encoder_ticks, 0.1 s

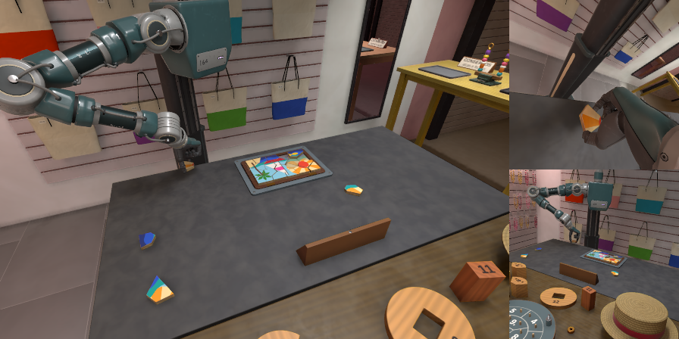R joints 5 83 -65 140 75 -46 -76, 117 -170 48, 0 -1 -100, -52 86 -1, 26, tips 15 18 124, 15 73 125, 6 44 69, -9 40 61, -21 40 55. Torso joints 825. Base. Camera 807 -600 562, -53 62 -58, 77 64 -3
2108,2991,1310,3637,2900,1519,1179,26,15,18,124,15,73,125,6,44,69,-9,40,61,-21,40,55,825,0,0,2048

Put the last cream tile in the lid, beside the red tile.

2179,2881,1350,3616,2917,1401,1253,11,16,26,124,15,65,124,6,44,67,-9,40,60,-21,39,53,825,0,0,2048
